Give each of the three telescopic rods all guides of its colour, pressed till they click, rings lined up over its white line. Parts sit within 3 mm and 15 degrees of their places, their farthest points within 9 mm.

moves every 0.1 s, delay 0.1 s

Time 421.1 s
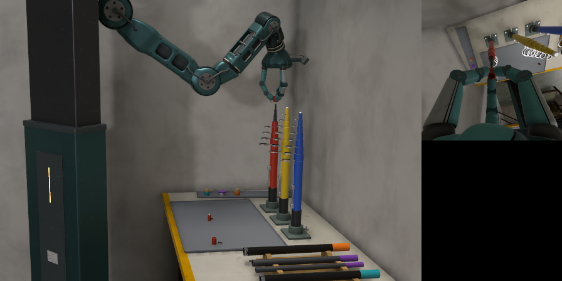C510 R552539697500600500442500419011t500486652i512507651m488507651e493526675

R500504500t500504498i495497498m505496497
R500510500t500503499i496498499m504497498
R500519500t500502499i497498499m503498499
R501525500i498498499m502498499
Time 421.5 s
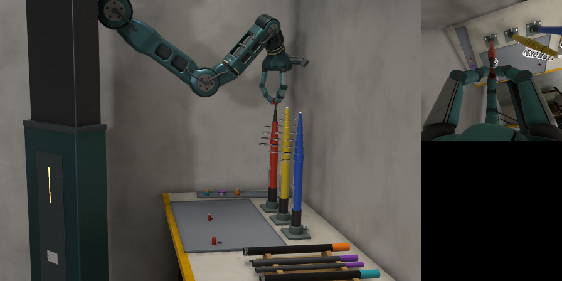C510 R552542697500600500442500419012t500486652i513507652m488507651e492527675

R500523500t500501499m502499499
R500519500i498499499
R500515500m501499499
R499513500t500501500i499499499
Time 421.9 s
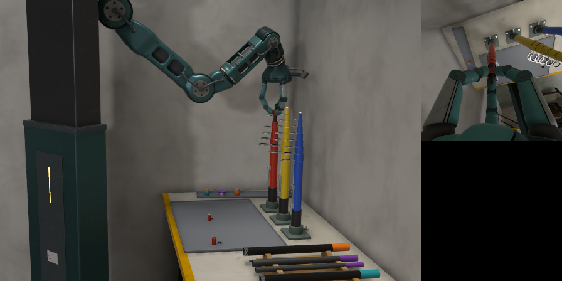C510 R552552697500600500442500419013t500485652i513507652m487507652e488531674

R500509500i499500500m501500500
R500505500t500499500i501500500m499500500
Rt500499500i501501500
R500498500t500498500i502501500m498501500
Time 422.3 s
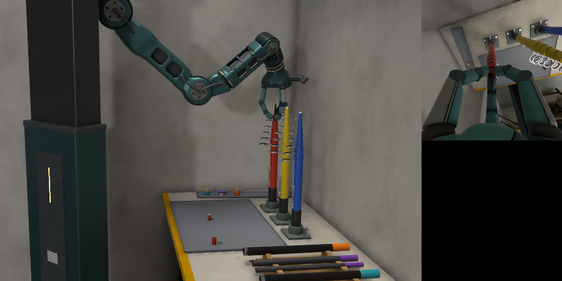C510 R552555697500600500442500419014t500485652i513508652m487508652e487533674

R500493500t500497500i503501500m498501500
R500489500t500497500i503502500m497502500
R500491500t500497500i503502500
R500494500t500502500i498499500m501499500
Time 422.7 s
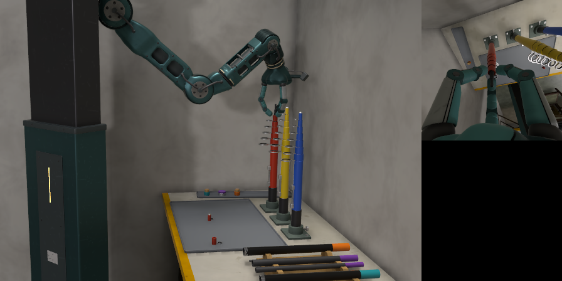C510 R552552696500600500442500419020t500481652i516509652m484509652e488532674

R500496500t500504501i496498501m503498501
R500497500t500504500i496498500
Rt500505500i496497500m504498500
Rt500505500i495497500m505497500
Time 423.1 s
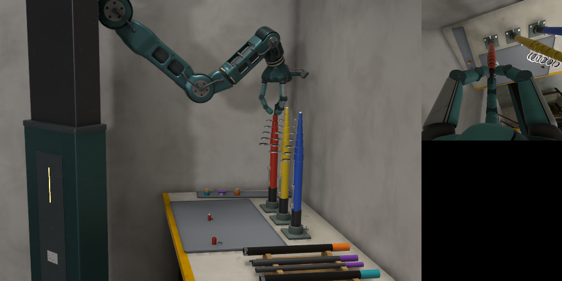C510 R552550696500600500442500419014t500485652i513508653m486508653e488531674

R500500500t500505500
Rt500505500i495497500m504498500
Rt500501500i495497500m505497500
Rt500502499i496498498m503498498
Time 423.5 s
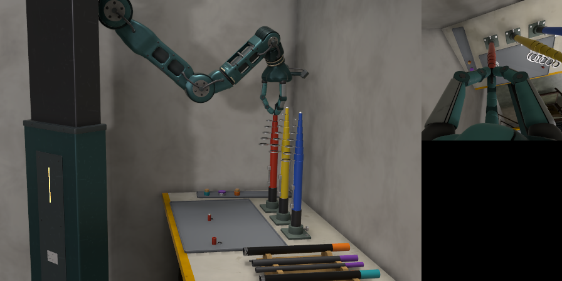C510 R552550697500600500442500419005t500489653i509505653m490506653e489531674

R500503500t500502498m504498497
R500506500t500503498m503498497
R500508500
R500511500
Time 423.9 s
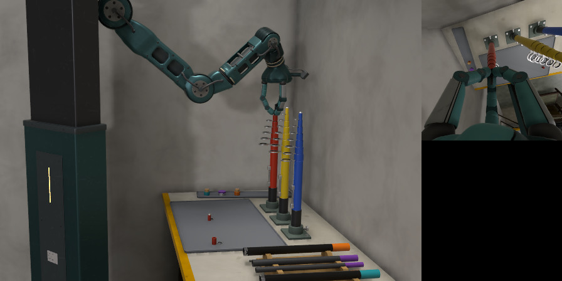C510 R552551696500600500442500419004t500489652i509505653m491505652e488531674

R500514500
R500519501
R500522501
R501523501
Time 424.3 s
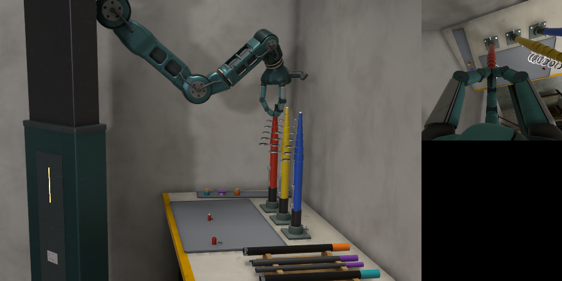C510 R552552696502600500442501419004t500489652i508505651m490505651e487532674

R501523501
hold
hold
R501504501t500504499i496498499m505497500
R500486500500499502500i495497499m505497499
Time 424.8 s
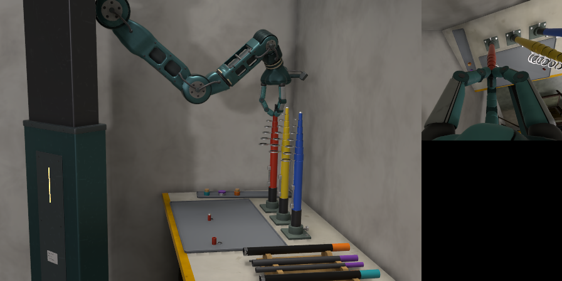C510 R552552696503600500442502419004t500489652i508505651m490506651e487532674

R497468496500497499500t500502499i498499499m501499499
R491458488498493493500t500499499i500500499m500500498
R479477472494485487500t500497500i502501500m499501499
R471504459490479483500t500498500i504502500m497502500
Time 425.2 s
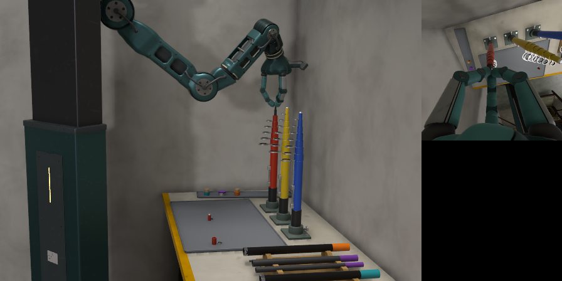C510 R551542694505600499446502416003t500488653i507504651m491505651e490530674

R473527456486476483500t500493500i508504501m493504501
R477541458483475485500i507504501
R479547460481475488500t500495500i506503501
R479547461480475490500m498501501
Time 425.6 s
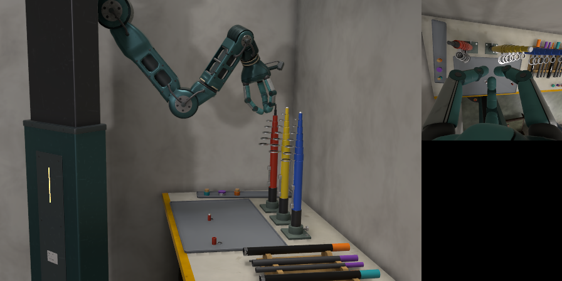C510 R540550676532594486478494403016t500483652i513508652m486508652e474545666

R479546461480474492500
R479546461480473495500
R481545461479473497500
R482544462479472499500
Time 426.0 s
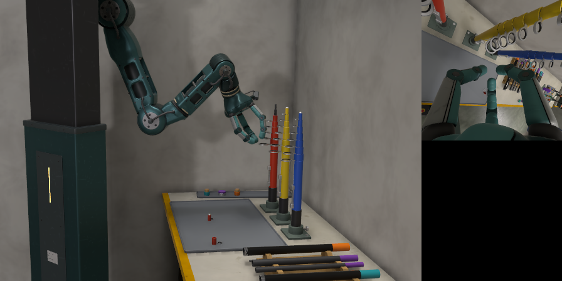C510 R532570658551583477513466407021t500481652i516509652m484509653e452556662

R481542463480471502500
R481541463481470505500
R481539462482469508500
R480538462483468511500
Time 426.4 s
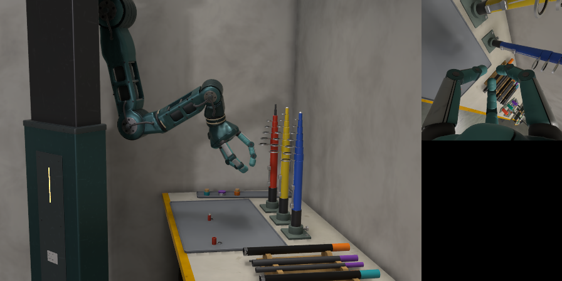C510 R524589642560577477549442435021t500481652i516509652m484509653e439559661

R480538462485468514500
R481537461487468518500
R481534462491470523500
R481531464494472526500
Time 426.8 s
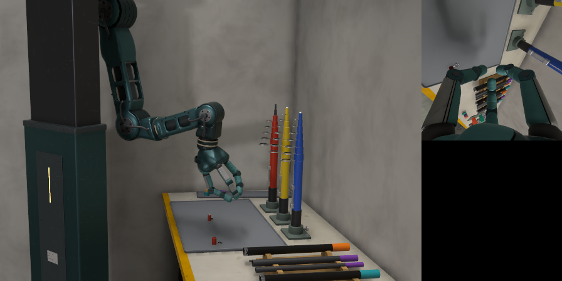C510 R514606625552584488582446480021t500481652i516509652m484509653e440559657

R483526469498477528500
R485521475500483527500
R489515483501490523500
R491510491502496518500
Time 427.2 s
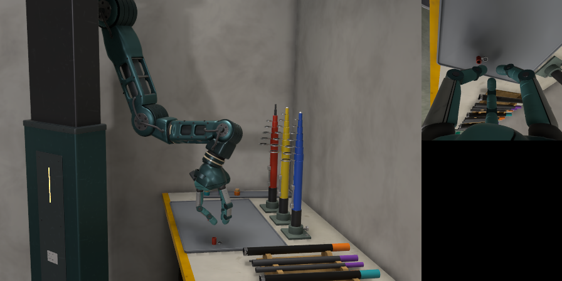C510 R505619612518598498598482513021t500481652i516509652m484509653e455553648

R495505497501499511500
R498503499
hold
hold
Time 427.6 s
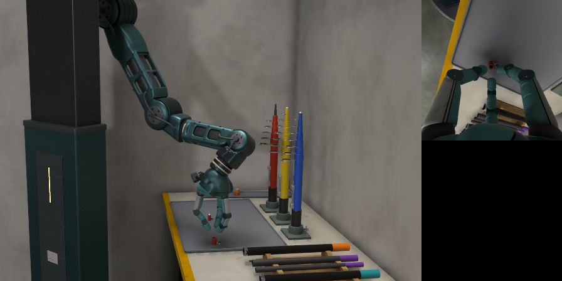C510 R502622609500600500599500517021t500481652i516509652m484509653e463548644

hold
R500504500500501501500
R500508500
R500514500
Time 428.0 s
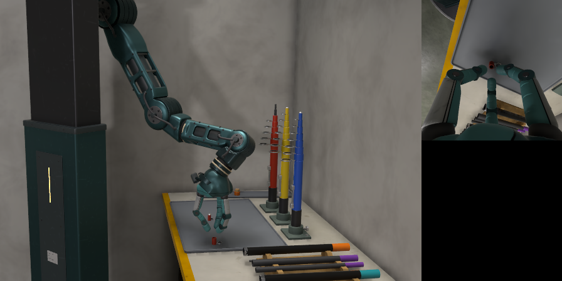C510 R502623609500600500599500516021t500481652i516509652m484509653e464548643

R499518501t500503500i498499500m503499500
R500515501t500505500i496498500m504497500
R500510500t500505500
Rt500501499i498499499m502499499
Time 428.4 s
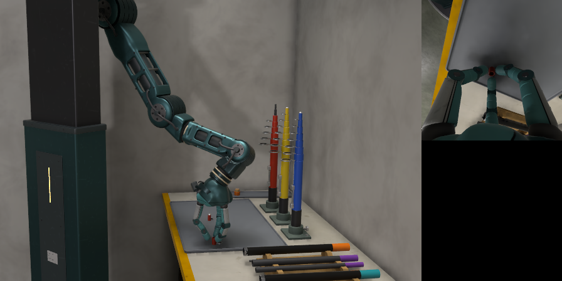C510 R501629609500600500599501516017t500483653i515509652m486508653e466546642

R500501500t500505498i494497497m506496497
Rt500501499i499499499m502499499
Rt500504499i495497498m505497498
R500499500t500507497i492495496m509495496
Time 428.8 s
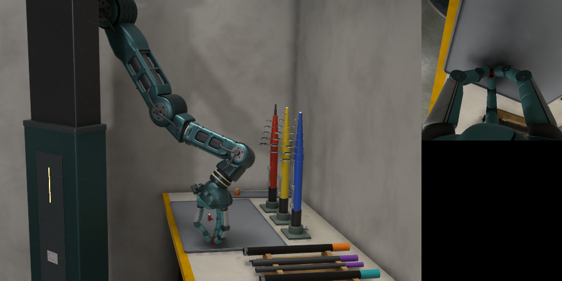C510 R501631609500600500599500516010t500487652i512507651m489506652e467546642

R500495500t500508497i490494495m510494495
R500490500500499499500
R503481501500495498500
R506473505500489497500
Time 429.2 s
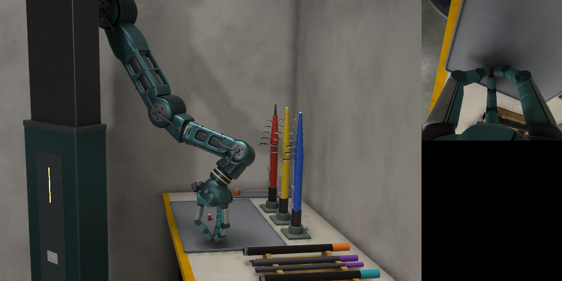C510 R502628609500600500599500517008t500487652i511506651m490506652e465547642

R513467513499477494500
R518465523498466493500
R521461531498460495500
R523458536499459497500
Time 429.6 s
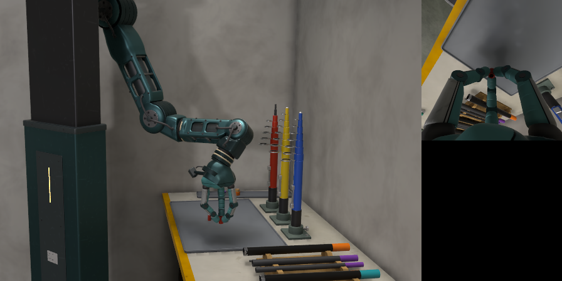C510 R507615614508600500588493547008t500487652i511506651m490506652e458552650

R524457538499459498500
R524456540499460499500
R523455541499461500500
R523454542499461500500
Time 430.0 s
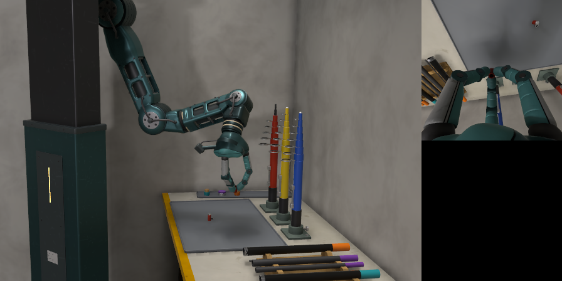C510 R517596631511599504545492589008t500487652i511506651m490506652e457554658

R523455542499461500500
R522455542499462501500
R522455542499463501500
R523455543498463501500
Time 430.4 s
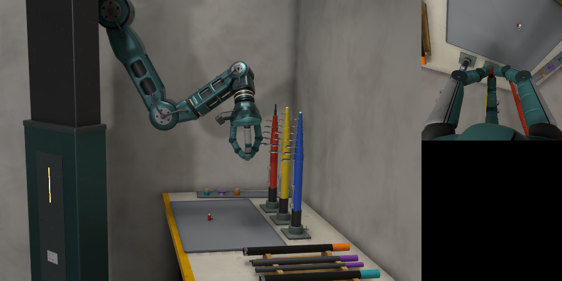C510 R527576649507600506489494599008t500487652i511506651m490506652e464551664

R523455543498463501500
R522455544499463501500
R522456544499463500500
R523458544498462500500
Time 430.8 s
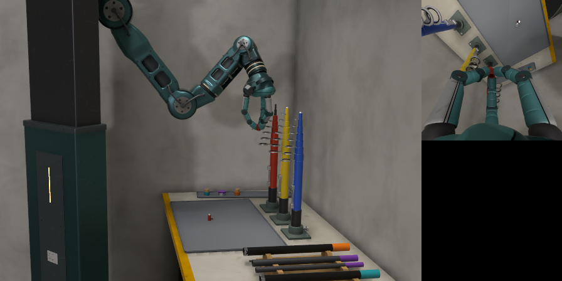C510 R537556668501600506438496578008t500487652i511506651m490506652e477542672

R523461543498463500500
R523466543498465499500
R521477538498470499500
R517489531498476499500
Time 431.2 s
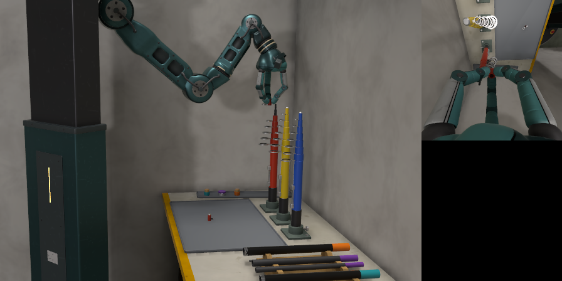C510 R547539687499600502406499533008t500487652i511506651m490506652e488530681

R510500519499486499500
R504507508500494499500
R501508502
R500505499
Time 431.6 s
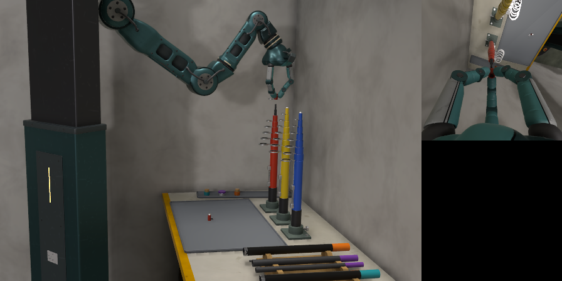C510 R552538697500600499400500509008t500487652i511506651m490506652e490527685

R500502499
hold
hold
R500503500t500506497i494497497m507496496
R499507500t500505498i496498498m505497497
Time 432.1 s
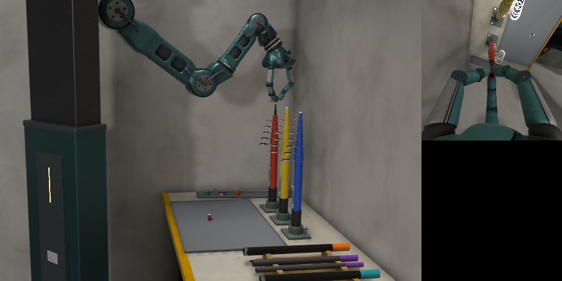C510 R552539696500600500400500509008t500487652i511506651m490506652e489528685

R499512500t500504498i497498499m504498498
R500515501t500503498i497499499
R500515501i498499499m503499498
R500514500t500502499m503499499
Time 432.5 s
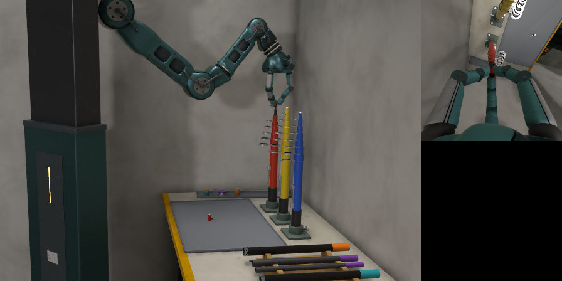C510 R552544697500600500400500510009t500487652i512507652m489506652e487530684

R500512500i498499499m502499499
R500510500t500501499m502499499
R500507500t500501500i499500500m501500500
Rt500500499i501500500m500500499
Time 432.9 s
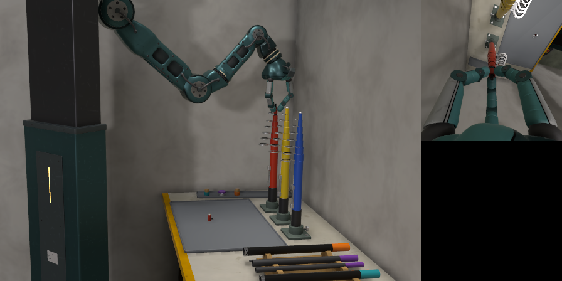C510 R552549697500600500400500510010t500487652i512507652m489506652e485533683

Rt500499500i501501500m499501500
R500498500t500498500i502501500m498501500
R500493500t500497500i503501500m498501500
R500489499t500497500m497502500
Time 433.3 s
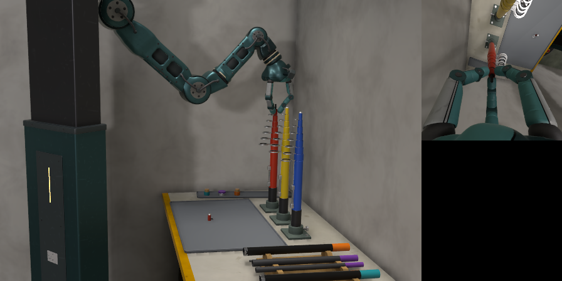C510 R552550697500600500400500510012t500486652i513507652m488507652e485533683

R500491499t500497500i503501500m497502500
R500495500t500501501i498499501m502499501
R500496501t500503501i496498501
R500497500i496498500
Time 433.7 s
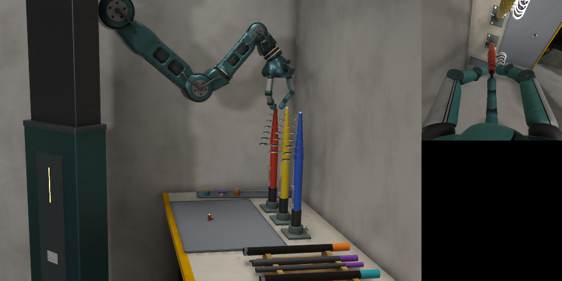C510 R552546696500600500400500510018t500482652i515509652m485509652e486532684

R500498500t500505500i495497500m505497500
Rt500505500i495497500m505497500
Rt500505500i495497500m505497500
Rt500505500i495497500m505497500
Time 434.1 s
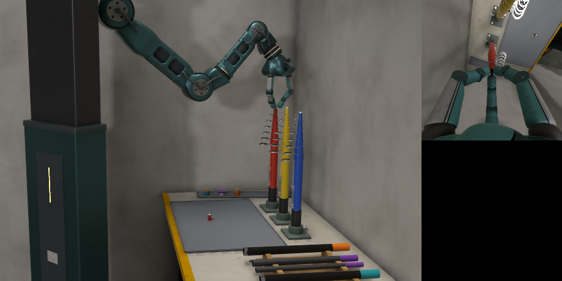C510 R552545696500600500400500510007t500488653i510506653m490506653e487531684

R500501500t500505500i498499499m501499499
R500503500t500502499i496498498m504498498
R500505500t500502498i495497497m505497497
R500508500
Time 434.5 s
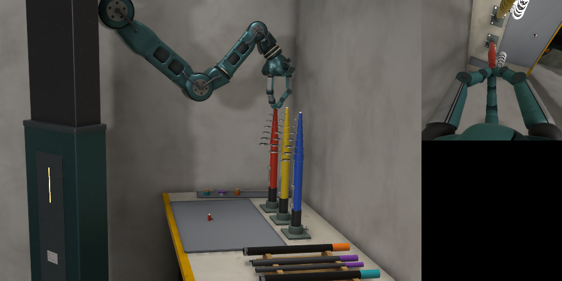C510 R552545696500600500400500510002t500491653i508505653m492505653e486531684

R500511500
R500514500m504498498
R500519500500500501500
R501522500
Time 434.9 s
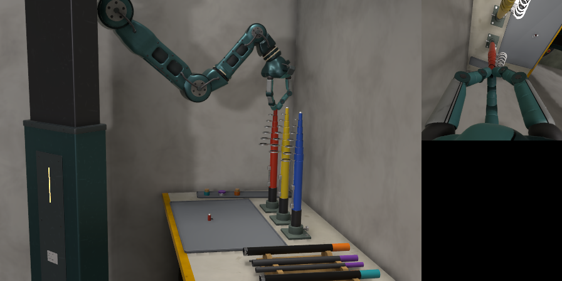C510 R552547697502600500400502509001t500491652i508504653m493504652e486532684

R501524500
R501524500
hold
hold
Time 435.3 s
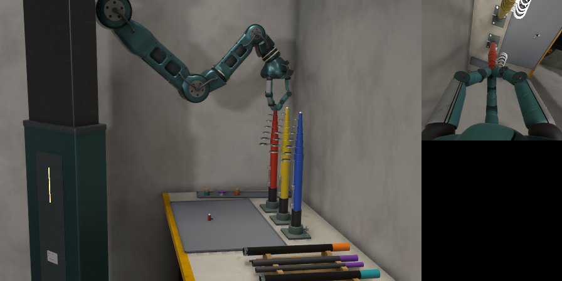C510 R551547696503600501400503509001t500490653i507504652m492504652e485533683

R502505500t500506497i493496497m508496497
R500488499499501503500t500507497i491495496m509495496
R489481491500508500500t500504498i495497497m505497497
R474482481500516497500t500497499i503502499m498501499
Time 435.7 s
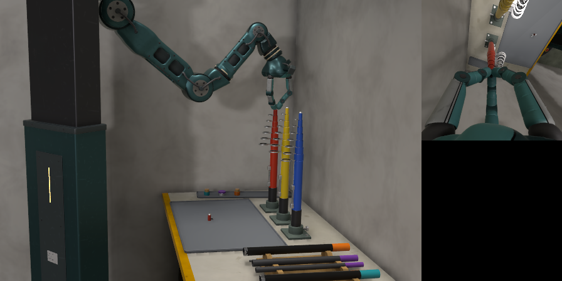C510 R551545696500600500401500511001t500491652i506504652m492505653e486532684

R460505474500522499500t500493499i510506501m494504499
R457529473501526500500i511506502m492505500
R461545475501527501500t500494501
R466552477500526502500m497502501
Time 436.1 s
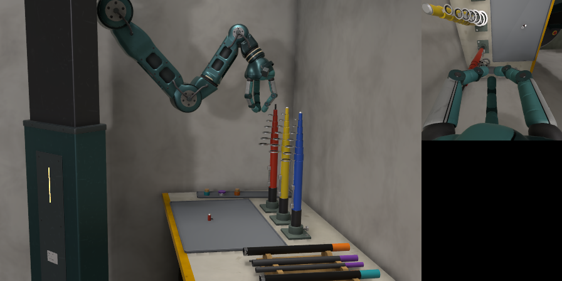C510 R535550685502600501410502544014t500484652i513508652m487508652e478540681

R468554478500525503500
R467553478500524502500
R466553478500524501500
R466554479499523501500
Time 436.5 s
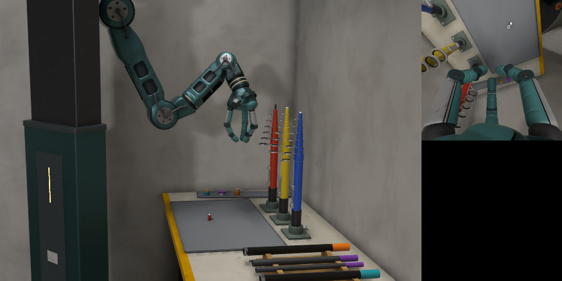C510 R521574676500600501433499574019t500482653i515509653m485509653e459552674

R468555480499522501500
R470556481499521500500
R471556482499520500500
R473554483500518500500
